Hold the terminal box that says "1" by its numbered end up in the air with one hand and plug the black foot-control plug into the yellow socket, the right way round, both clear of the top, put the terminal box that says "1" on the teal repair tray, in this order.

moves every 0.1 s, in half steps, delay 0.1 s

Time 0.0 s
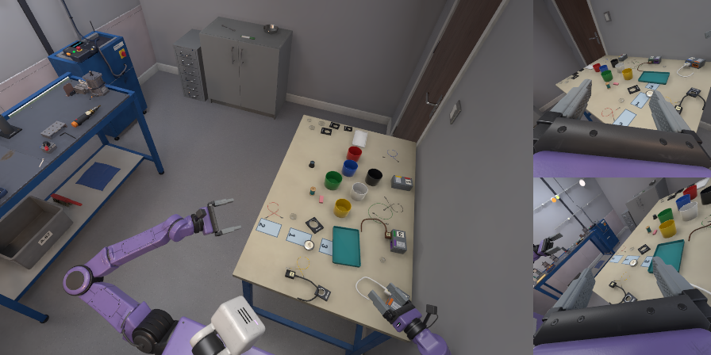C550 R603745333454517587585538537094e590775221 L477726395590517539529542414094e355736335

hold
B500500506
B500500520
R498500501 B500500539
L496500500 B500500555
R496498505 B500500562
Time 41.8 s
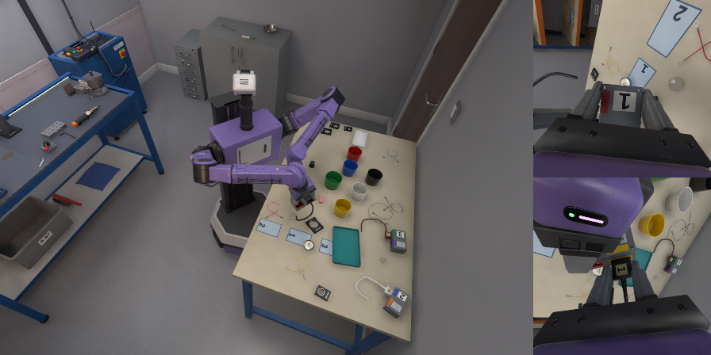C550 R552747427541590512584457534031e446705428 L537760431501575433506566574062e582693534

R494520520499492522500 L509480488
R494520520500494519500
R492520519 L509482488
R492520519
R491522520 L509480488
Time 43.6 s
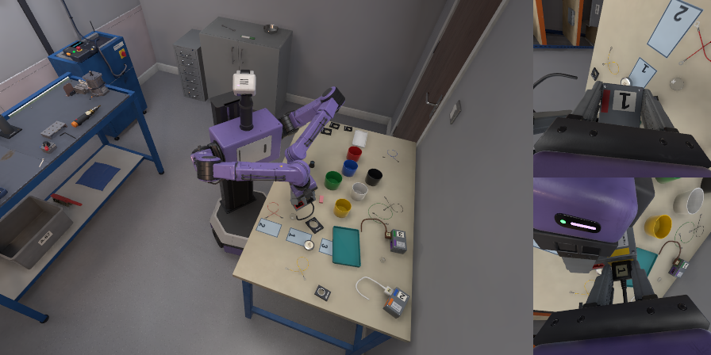C550 R552747427534593510586464537031e449704431 L537759431501574433506567574061e582693534

R502498499497500499500 L499500503502500499500
hold
hold
hold
R501500502
R499502503500498500511 L497498499501504497500
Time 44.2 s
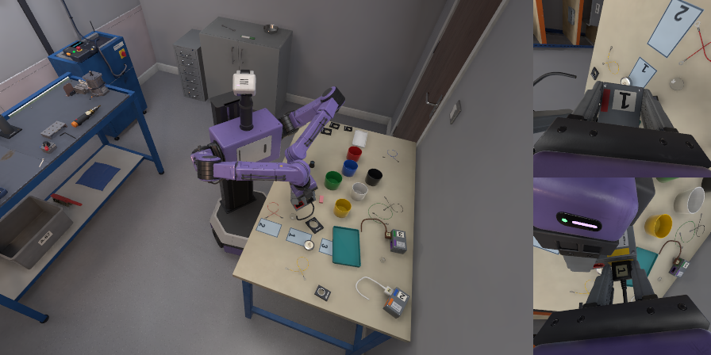C550 R552747427534593510586465537031e450704431 L537759431501574433505567574060e582693534

hold
L499498498
R499502503500500500500
R500500504 L502496499
R498492504
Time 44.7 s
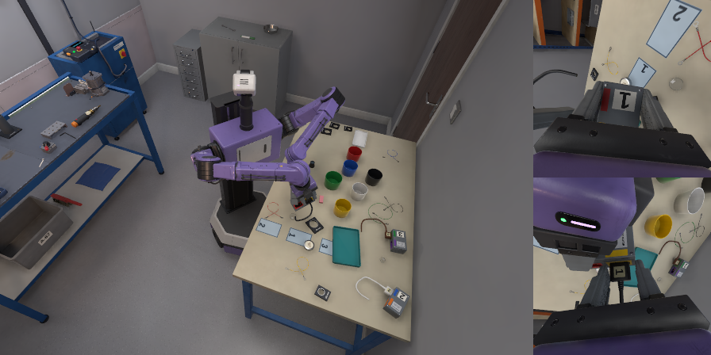C550 R552747427534593510586464537042e449704431 L537760431501575434506566575060e582693534

R494480501
R485456498
R473436490500500500503e481476516 L500498500500500500500
R455424480
R438420470501500497504
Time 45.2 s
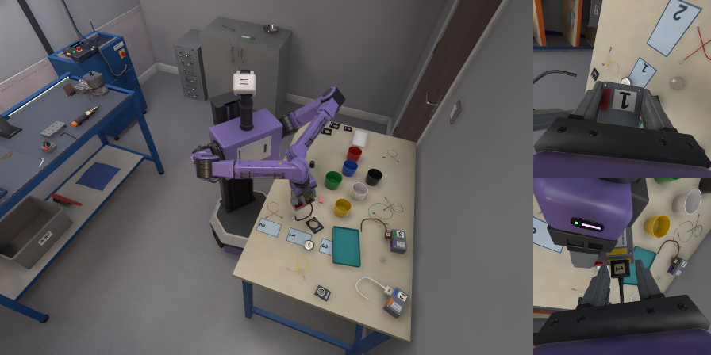C550 R550742427534593510586464537044e448702432 L537759431501575434507566575060e582693534

R417424459502500496500 L503498498501496502500
R402428449502502496504 L509500492500492504500
R392432444502502496500 L523504484503486510500
R391434442501502495503 L537506476504480514500
R393438443502502496500 L553510468505472520500
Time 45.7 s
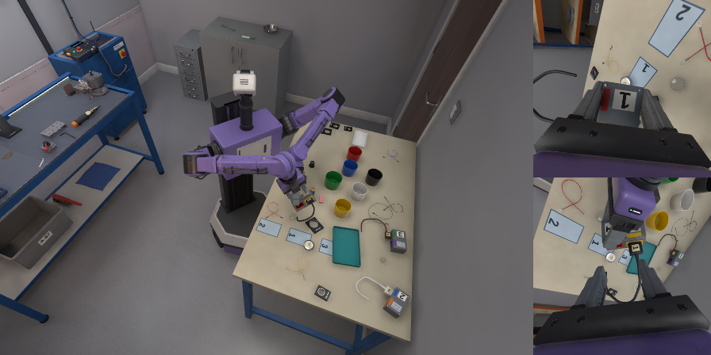C550 R535728419537592510585462536052e435698432 L538759430501575434503566575060e582694534

R401444448502502496500 L563510462506466525500
R418454456 L569512456505462527500
R439466469 L571512455506462529500
R464480482500500500500 L571512455506462529500
R483490491 L572512457507462531500
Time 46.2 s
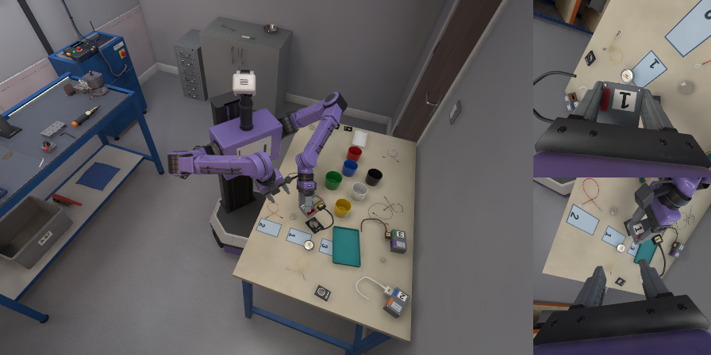C550 R517717410540591511584459535055e422699432 L550762423502578438476561575060e585698530

L574512456506460529500
L573512454506460529500
L571512455506460529500
L571512455506460529500
L571512455507460531500
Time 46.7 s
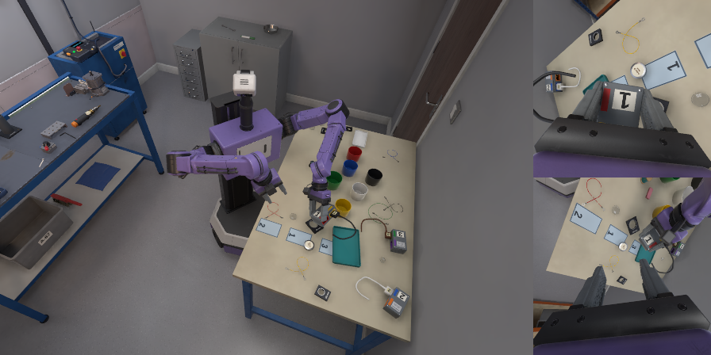C550 R515716409540591511584459535055e421699433 L564765414502582442445549568060e588704524

L571512455507460531500
L569512456507462531500
L568512454506462529500
L569512456506462529500
L571512455506460529500
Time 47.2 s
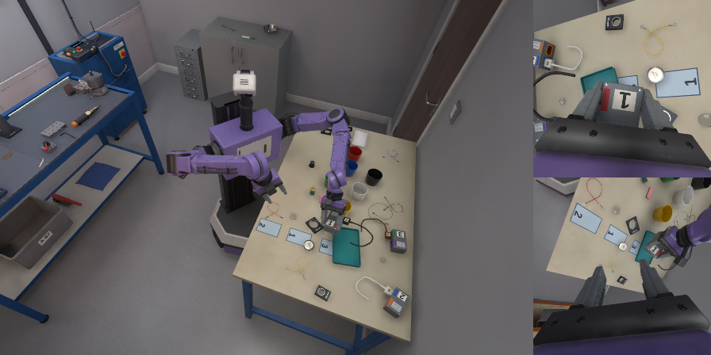C550 R515716409540591511584459535055e421699433 L577767405499585447421531552060e589711517

L571512455506460529500
L568514454508462528500
L561526458507466526500
L553540464506470522500
L538556475503476517500
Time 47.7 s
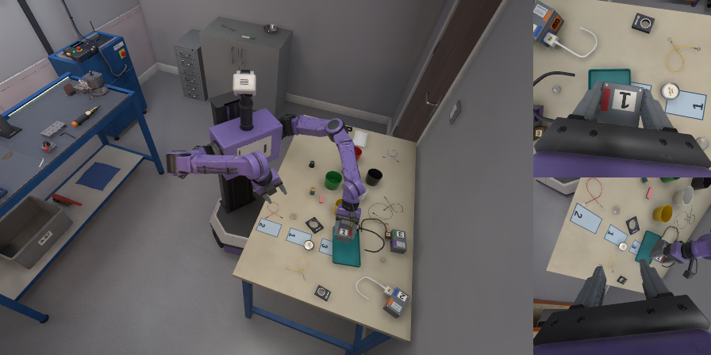C550 R515716409540591511584459535055e421699433 L591770396495587450405512530060e587719507

L527562484502484511500
L514558492
L508546498
L503530501
L501514502
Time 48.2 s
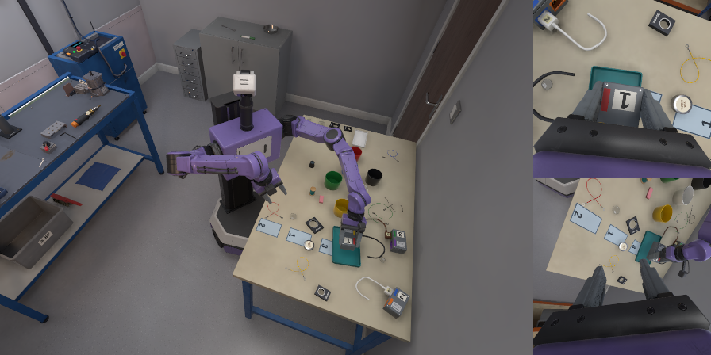C550 R515716409540591511584459535055e421699433 L596781392493587451402503520060e586727502

hold
hold
hold
L498506501501498502500
L499514503
L501530502501496502500e501508497
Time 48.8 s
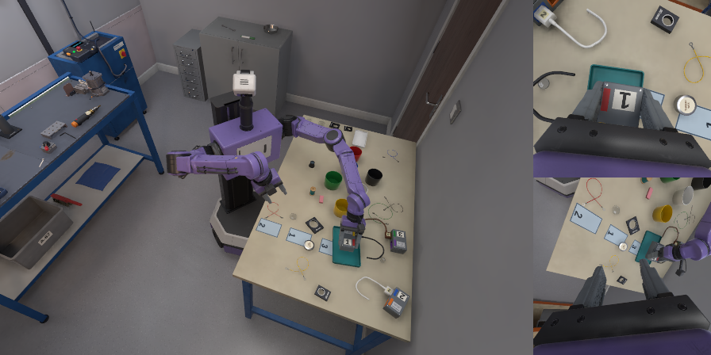C550 R515716409540591511584459535055e422699433 L596784392493587451402503520060e587728502

L501542502500496500500e502510496
L501548502500496500500e502514496
L501546502e502516496
L501540502
L501534502
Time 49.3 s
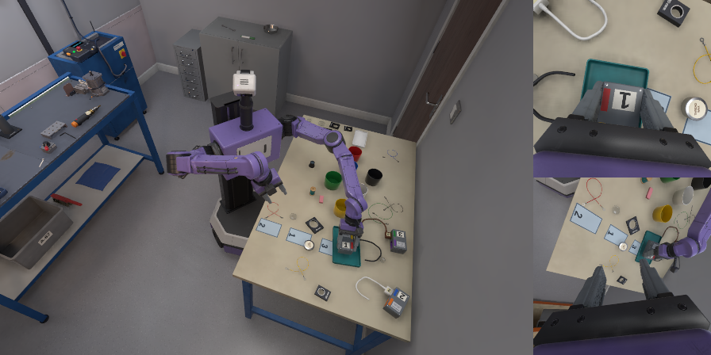C550 R515716408540591511584459535055e421699433 L596792392494587451402503517060e587731501

L499524503
L498516501
hold
hold
hold
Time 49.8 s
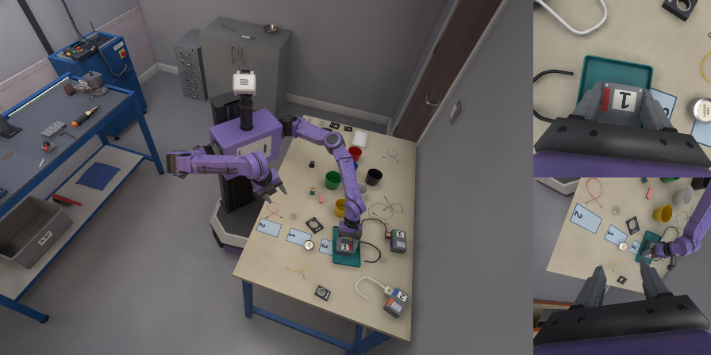C550 R515716409540591511584459535055e422699433 L597796392494587450401503517060e587733501

hold
L500498500500500500500
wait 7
L498498501500500500515
L498500501
hold
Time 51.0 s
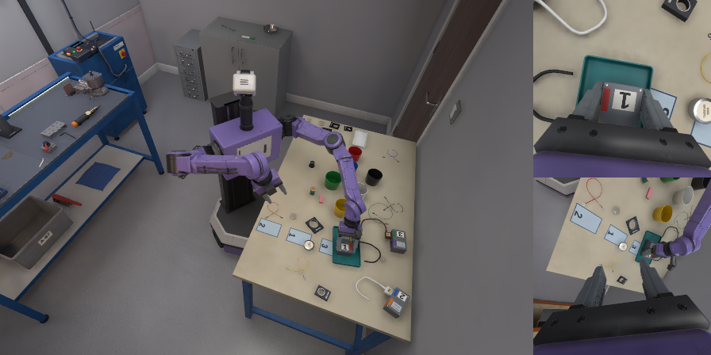C550 R515716409540591511584459535055e422699433 L596796392493586450401502517064e588733501

hold
hold
L501496502
L500488504502500499500
L501468509
L502444515502500499503
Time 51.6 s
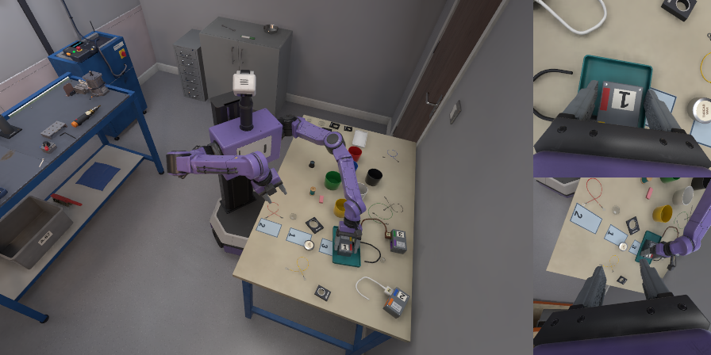C550 R515716409540591511584459535055e422699433 L596796392493587450401502517075e588733501

L502416520
L503394524500500500503
L502380527
L502374527
L503388524
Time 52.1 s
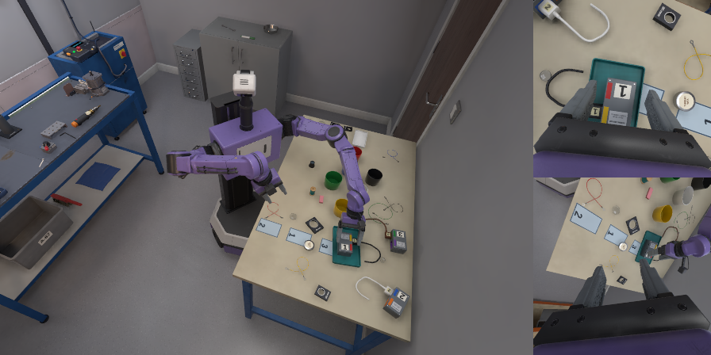C550 R515716409540591511584459535055e422699433 L597780396494587451401503517079e589724506

L502412520
L501444513
L501470506
hold
L500496500
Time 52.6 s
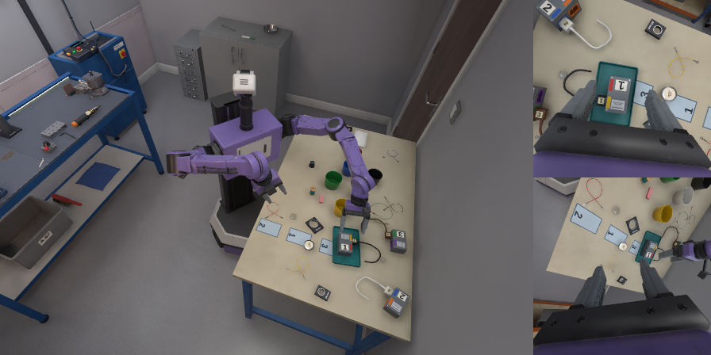C550 R515716409540591511584459535055e422699433 L597764399494587451401503517079e588718510

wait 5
L500502500
hold
hold
hold
hold
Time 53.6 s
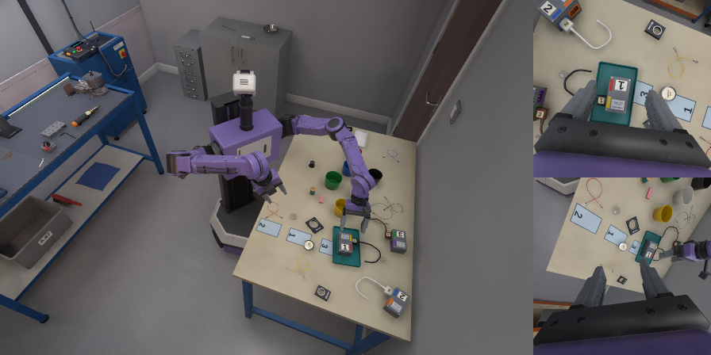C550 R515716409540591511584459535055e422699433 L597764399494587451401503517079e588717510

hold
hold
hold
hold
hold
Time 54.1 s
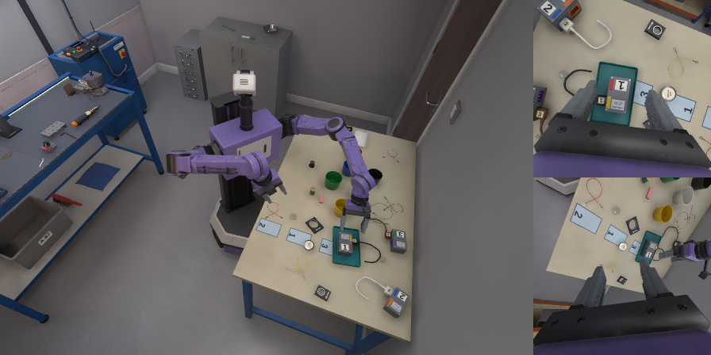C550 R515716409540591511584459535055e422699433 L597764399494587451401503517079e588718510

hold
hold
hold
hold
hold
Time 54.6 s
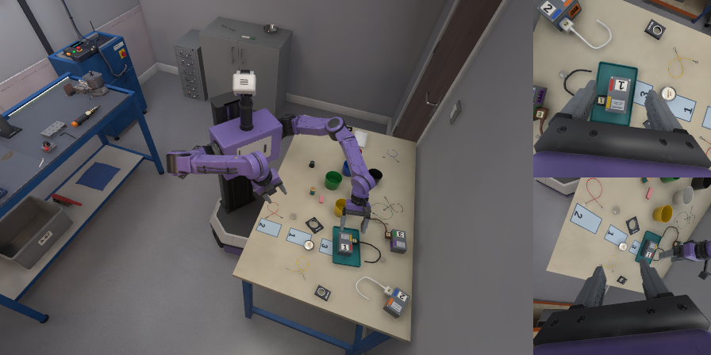C550 R515716409540591511584459535055e422699433 L597764399494587451401503517079e588718510

done
